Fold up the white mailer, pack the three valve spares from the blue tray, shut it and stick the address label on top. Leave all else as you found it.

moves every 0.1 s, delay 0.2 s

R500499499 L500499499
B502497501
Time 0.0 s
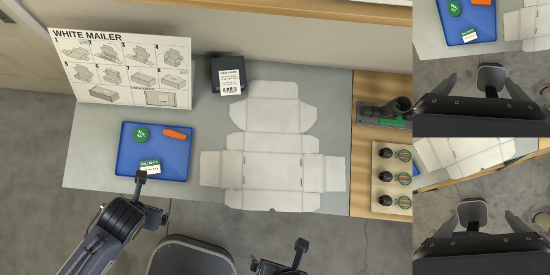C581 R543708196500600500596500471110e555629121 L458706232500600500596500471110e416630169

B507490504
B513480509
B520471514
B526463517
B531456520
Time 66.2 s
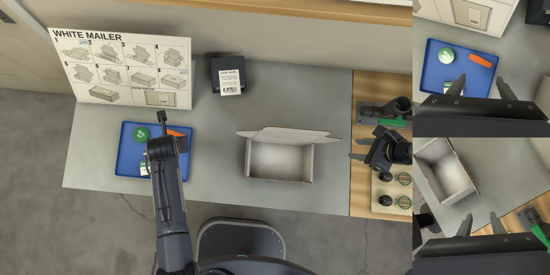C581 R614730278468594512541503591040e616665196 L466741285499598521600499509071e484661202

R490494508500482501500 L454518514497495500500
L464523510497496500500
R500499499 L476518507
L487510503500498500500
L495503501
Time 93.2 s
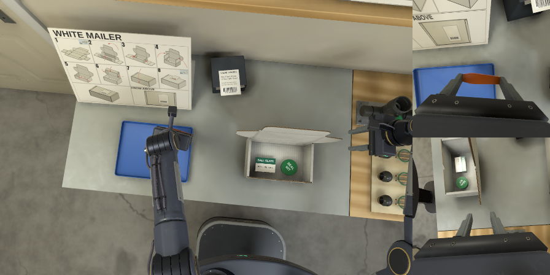C581 R610726282465594500510503599040e615672205 L479745290507595530597500477085e486659199

L553495482500493500500
L555497484500494500500
L557498488500496500500e530497493
L557498492500498500500
L558499494
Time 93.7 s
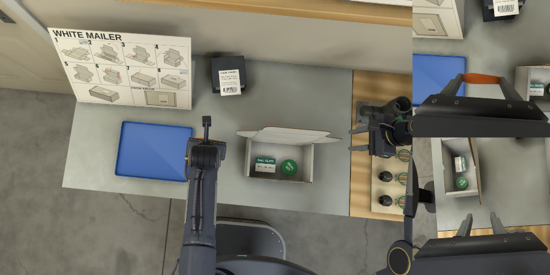C581 R610726282465594501510503599040e615672205 L506740281503595531599500489085e498654191

L557499495500499499500
L556500496
L557500496
L553504498500500500500
L543509500
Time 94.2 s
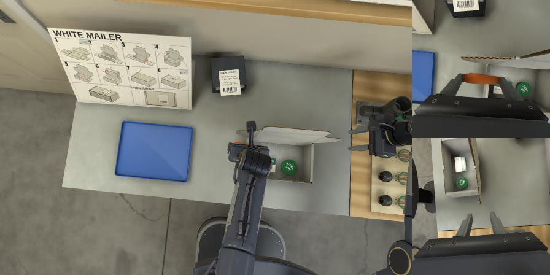C581 R610726282465594501510503599040e615672205 L537740279503595531600500491085e514657191

L530510502
L517507501
L507503500
hold
L500499499
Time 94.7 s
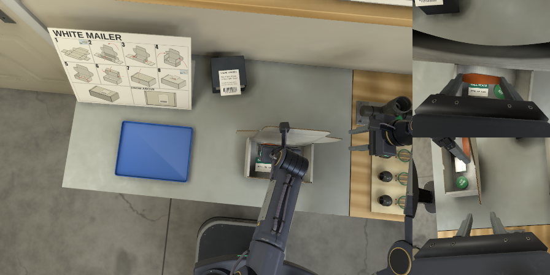C581 R610726282465594501510503599040e615672205 L555744279503595530600500491085e524661193

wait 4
L498499500
L497499500
hold
hold
hold
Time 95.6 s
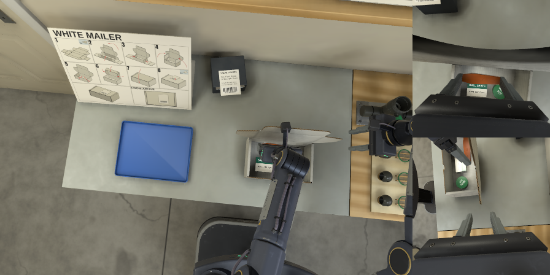C581 R610726282465594501510503599040e615672205 L555744279503595530600500491085e523661193

L500516499
L500532500
L499542500e514513511
L499540499e514513511
L499532498e510511510
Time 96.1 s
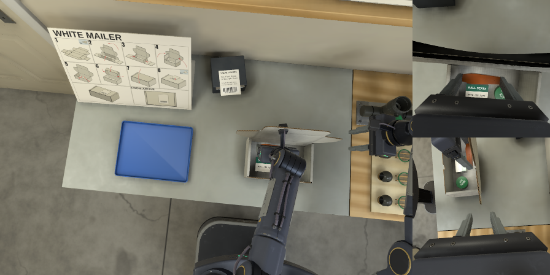C581 R610726282465594501510503599040e615672205 L555755279503595530600500491085e526664196

L499520499e505507508
L499509499e502504505
hold
hold
hold
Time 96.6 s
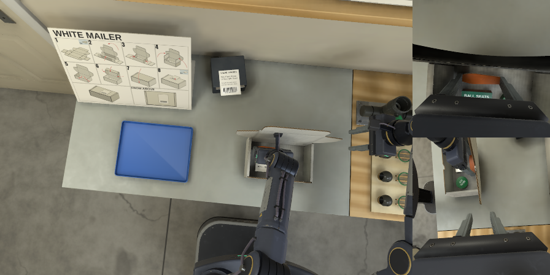C581 R610726282465594501510503599040e615672205 L555765279503595530600500491085e529667199

hold
L499499500500500500510
hold
L499500499
hold
L500497499
L500483499
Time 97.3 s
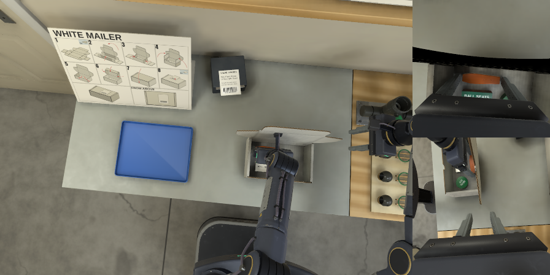C581 R610726282465594501510503599040e615672205 L554765279503595530600500491095e529667199

L499467498
L499456497
L496451497
L484456496
L470463495501501500500
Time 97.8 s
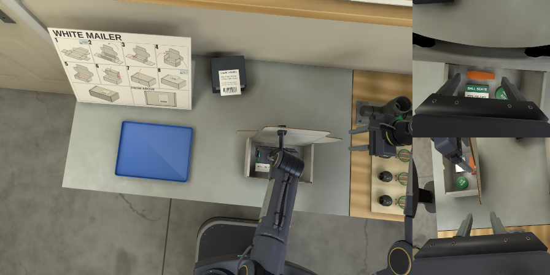C581 R610726282465594501510503599040e615672205 L554749279503595530600500491095e525662194

L458476495502509498500
L453484496503517496500
L450489496504522495500
L450489496505523495500
L450488495505523495500
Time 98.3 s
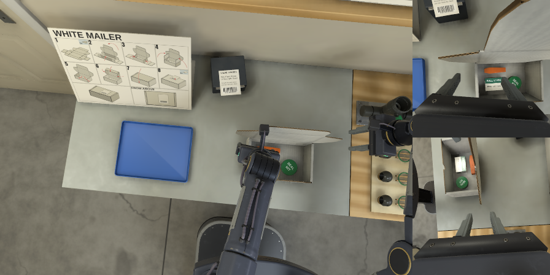C581 R610726282465594501510503599040e615672205 L534736277514593533595496470095e502654188

L453488495504523495500
L458488498504524495500
L465487502505526495500
L478487507506527494500
L490487512506527494500
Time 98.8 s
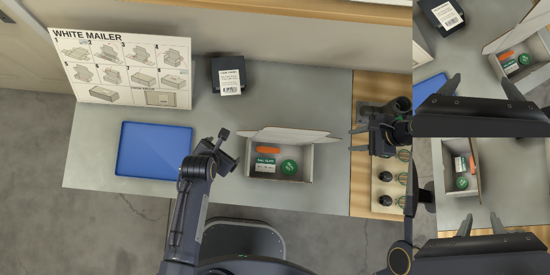C581 R610726282465594501510503599040e616672205 L510730276537588529573492432095e478654185

L500488515505527494500e500512529
L505487516505528494500
L510488516506528494500
L511490516506527494500
L514493512505524495500
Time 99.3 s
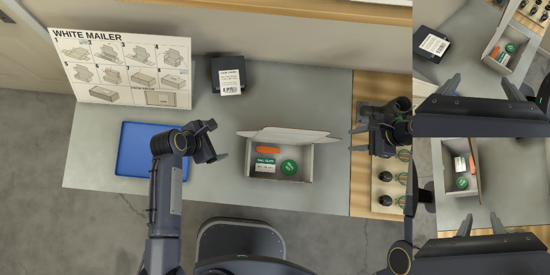C581 R610726282465594501510503599040e615672205 L510723284558580513529494405095e477661200

L515496509505522495500
L512498505504516496500
L507499502502508498500
L503498500501503499500
hold
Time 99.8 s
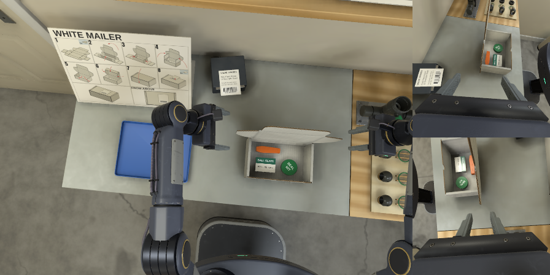C581 R610726282465594501510503599040e615672205 L516721289565576497496500400095e478669212

hold
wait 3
L501499499
hold
hold
hold
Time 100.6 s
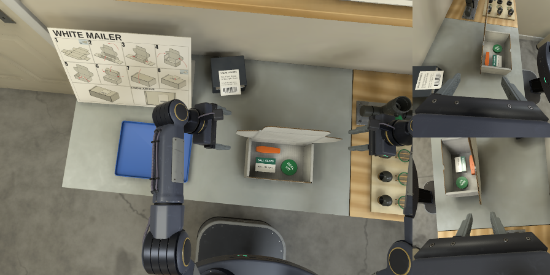C581 R610726282465594501510503599040e615672205 L516721289566575497496500400095e478669212

R489501501502496490496 L509509500500503500460
R478503503503493481500 L517519502500505500460
R474505502501495479500 L519522501500504500460
R478508500500498481500 L518520499500502500500
R488505499500500488500 L517518498500501500460
L516517497500500500466
